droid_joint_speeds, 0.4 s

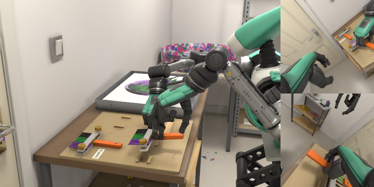R joints 112 -10 -88 64 111 -60 -18, 445 271 83, -7 1 -100, -1 100 1, 18, tips 15 31 124, 23 64 125, 6 64 125, -10 43 56, -22 42 51. L joints 147 106 -86 111 92 -100 4, 369 500 218, 0 0 -100, -100 0 0, 36, tips 15 -21 124, 24 -73 125, 6 -73 125, -10 -40 66, -22 -39 59. Torso joints 153. Base. Camera 243 1273 577, 25 -91 -32, -96 -26 0

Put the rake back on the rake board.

[-0.09, 0.00, -0.04, 0.02, -0.07, 0.06, -0.01, 0.97, 0.000, 0.000, 0.000, 0.000, 0.000, 0.000, 0.000, 0.000, 0.000, 0.000, 0.000, 0.000, 0.000, 0.000, 0.000, 0.00, 0.00, 0.00, 0.00, 0.00, 0.00, 0.00, 0.62, 0.000, 0.000, 0.000, 0.000, 0.000, 0.000, 0.000, 0.000, 0.000, 0.000, 0.000, 0.000, 0.000, 0.000, 0.000, 0.000, 0.000, 0.000, 0.000]
